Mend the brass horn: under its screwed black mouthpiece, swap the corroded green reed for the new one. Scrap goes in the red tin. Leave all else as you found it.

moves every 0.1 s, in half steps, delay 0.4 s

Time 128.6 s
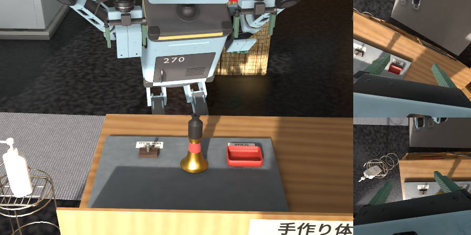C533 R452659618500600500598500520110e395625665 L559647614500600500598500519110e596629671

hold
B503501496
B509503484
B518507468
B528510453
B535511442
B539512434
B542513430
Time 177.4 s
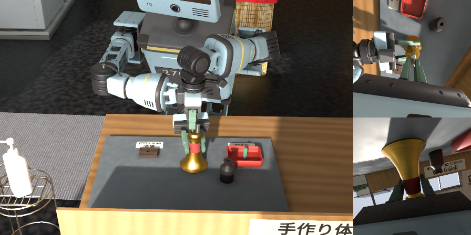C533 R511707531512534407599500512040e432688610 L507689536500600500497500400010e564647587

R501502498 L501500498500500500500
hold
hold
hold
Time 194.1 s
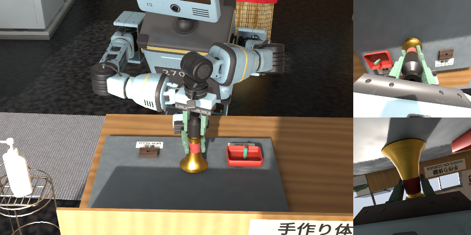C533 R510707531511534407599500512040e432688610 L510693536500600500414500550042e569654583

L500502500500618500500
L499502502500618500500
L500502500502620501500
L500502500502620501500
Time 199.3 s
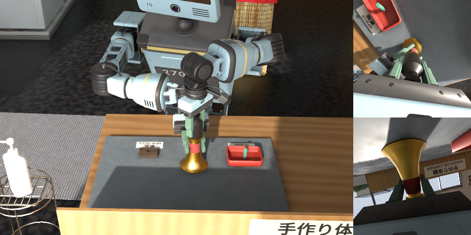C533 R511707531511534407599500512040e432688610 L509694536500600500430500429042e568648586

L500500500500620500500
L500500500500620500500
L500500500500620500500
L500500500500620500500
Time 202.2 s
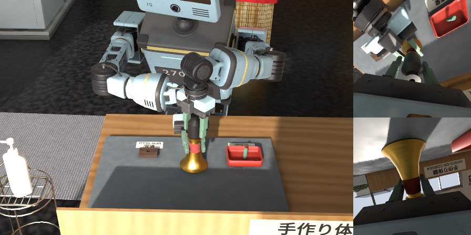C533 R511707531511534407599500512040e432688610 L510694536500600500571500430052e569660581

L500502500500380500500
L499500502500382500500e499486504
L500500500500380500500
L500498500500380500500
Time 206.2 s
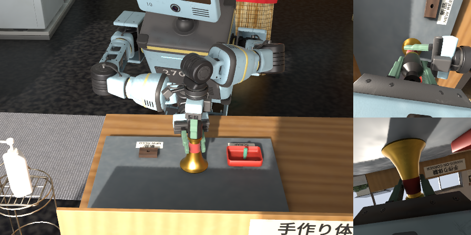C533 R511707531511534407599500512040e432688610 L509694536500600500527500596043e569655583

L500500500500618500500
L500500500500620500500e498502499
L500500500500620500500
L500500500500608500500
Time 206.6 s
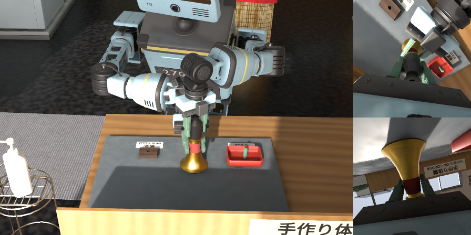C533 R511707531511534407599500512040e432688610 L510694536500600500592500539043e570657582

L500500500500566500500
hold
hold
L500500500500500500510
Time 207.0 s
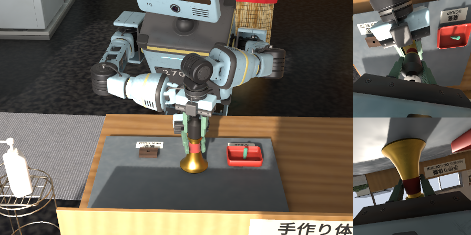C533 R511707531511534407599500512040e432688610 L510694536500600500588500453043e570658582

hold
hold
hold
hold
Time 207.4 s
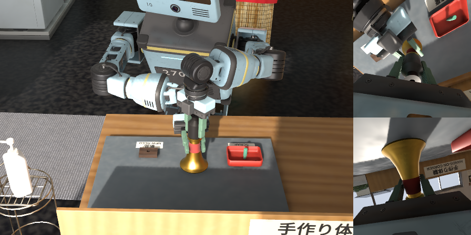C533 R511707531511534407599500512040e432688610 L510694536500600500571500429043e570659582

L500500500500468500500
L500500500500420500500
L499498502500392500500
L500498500500384500500e499486504
L500500500500382500500
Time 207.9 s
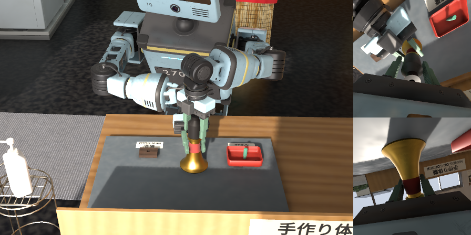C533 R511707531511534407599500512040e432688610 L510694536500600500571500429053e570659582

L500500500500380500500
L500502500502380501500
L500500500500382500500
L500500500500382500500e501486506
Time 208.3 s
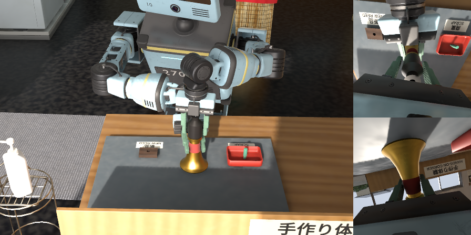C533 R511707531511534407599500512040e432688610 L510694536500600500600500493053e569657582

L500498500500380500500
L500500500500380500500
L500500500500382500500
L500500500500382500500
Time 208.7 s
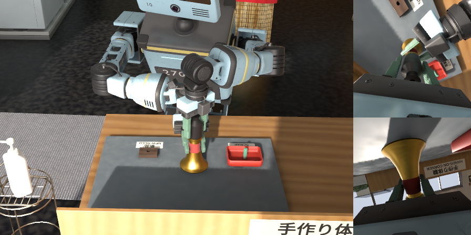C533 R511707531511534407599500512040e432688610 L510694536500600500568500573053e569656583

L500500500500380500500
L500500500500380500500e498484506
L500500500500382500500
L500500500500382500500
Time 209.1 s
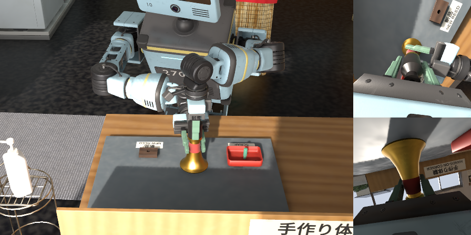C533 R511707531511534407599500512040e432688610 L509694536500600500486500599053e569653584

L500500500500382500500
L500498500500380500500e496480509
L500500500500382500479
L500500500500412500500
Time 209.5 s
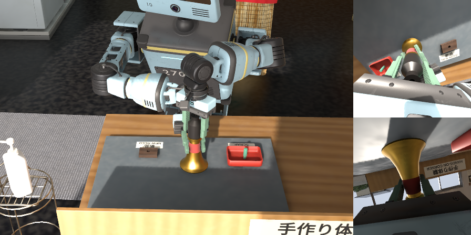C533 R511707531511534407599500512040e432688610 L509694536500600500414500552053e569651585

L500500500500460500500
L500500500
hold
L500500500500530500500
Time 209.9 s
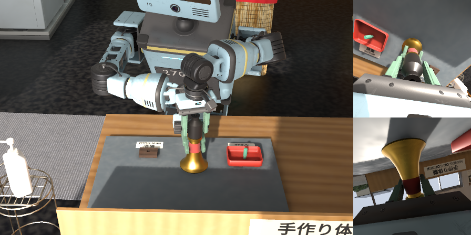C533 R511707531511534407599500512040e432688610 L509694536500600500406499466051e568647586

L500500500500576500500
L500500500500606500500
L500500500500614500500
L500500500500614500500
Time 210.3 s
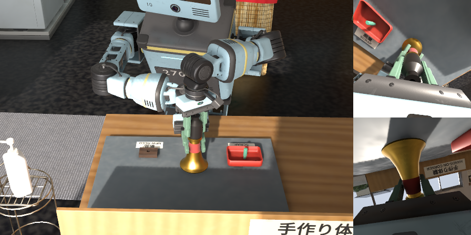C533 R511707531511534407599500512040e432688610 L509694536500600499413499450043e568647587

L500500500500614500500e501510496
L500500500500616500500
L500500500500616500500
L500500500500614500500
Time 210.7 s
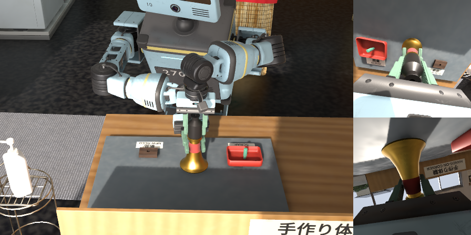C533 R511707531511534407599500512040e432688610 L509694536500600500401500517043e569650585

L500500500500614500500e500506497
L500500500500616500500
L500500500500616500500
L500500500500616500500
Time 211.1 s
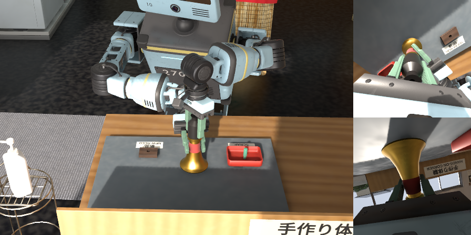C533 R511707531511534407599500512040e432688610 L510694536500600500448500586043e569652584

L500500500499616502500
L500500500499614502500
L500500500500614500500e498502499
L498500499500602500500
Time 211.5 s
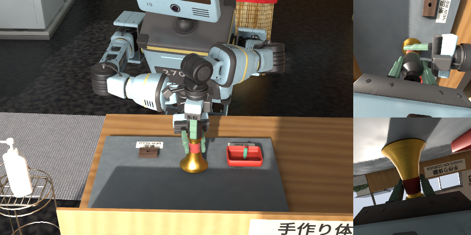C533 R511707531511534407599500512040e432688610 L510694536500600500531500595043e569655583

L499500502500584500500
L499500502500566500500
L500500500500552500500
L500500500502540501500
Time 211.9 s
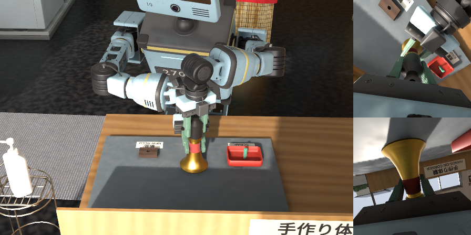C533 R511707531511534407599500512040e432688610 L510695536500600500596500530043e570657582

L500500500500534500500
L500500500500522500500
L500500500500510500500
R500500500500500500500 L500500500500498500500
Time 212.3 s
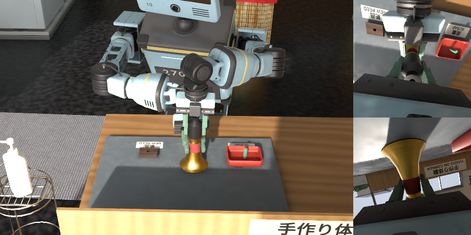C533 R510707531511534407599500511040e432688610 L509695536500600500599500488043e569658582

R500500500500498500500 L500500500500498500500
hold
hold
hold
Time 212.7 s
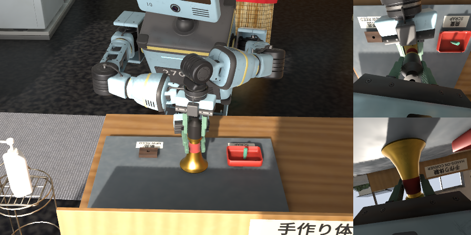C533 R510707531509534407599500510040e433688610 L510695536500600500597500474043e569658582

R500500500500500500518 L500500500500500500517
hold
hold
hold
R499500504500500500505 L500492500500500500505
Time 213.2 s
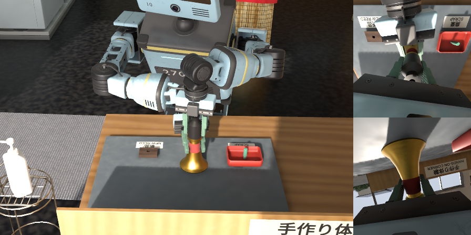C533 R510707531510534407599500511040e433688610 L509695536500600500597500475043e569658582

R496500522 L500470500
R494500541500500500508 L500444500499500502507
R493498555e476496505 L498422499495500504500
R494494564500500500508e479492504 L498412499489500504507
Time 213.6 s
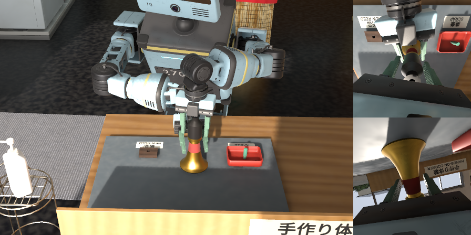C533 R510707531510534407599500511063e433688610 L510694536500600500597500475065e569658582

R495486566e479490504 L500410503482500507500
R491476564500500500507 L506418512478500509507
R493468558 L517434533476500512500
R495464549502500501504 L524452551476500512504
